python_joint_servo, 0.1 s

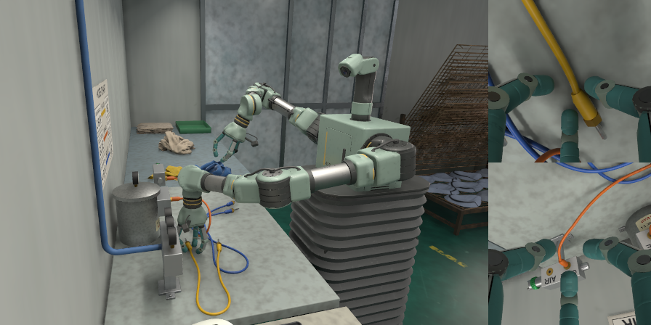R joints 130 62 -116 136 111 -97 72, 437 -301 234, 46 -10 -88, 78 53 34, 31, tips 0 -24 147, 20 11 146, -21 11 147. L joints 80 1 -89 54 -130 101 30, 600 -9 15, 2 0 -100, 99 15 1, 34, tips 0 24 146, 22 -12 147, -21 -12 147. Torso joints 321. Base. Camera 729 982 608, -28 -92 -29, -96 28 3
right.servo_j([2.269, 1.076, -2.022, 2.379, 1.943, -1.699, 1.259])
right.gripper.move(0.031)
right.move_thumb(0.000, -0.024, 0.147)
right.move_index(0.020, 0.011, 0.146)
right.move_middle(-0.021, 0.011, 0.147)
left.servo_j([1.402, 0.021, -1.559, 0.935, -2.269, 1.761, 0.526])
left.gripper.move(0.034)
left.move_thumb(0.000, 0.024, 0.146)
left.move_index(0.022, -0.012, 0.147)
left.move_middle(-0.021, -0.012, 0.147)
torso.move(0.321)
base.move(0.000, 0.000, 0.000)

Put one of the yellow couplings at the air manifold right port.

right.move_thumb(0.000, -0.023, 0.147)
right.move_index(0.021, 0.012, 0.147)
right.move_middle(-0.020, 0.011, 0.147)
left.servo_j([1.401, -0.031, -1.553, 0.848, -2.269, 1.774, 0.580])
left.gripper.move(0.035)
left.move_index(0.022, -0.013, 0.147)
left.move_middle(-0.022, -0.013, 0.147)
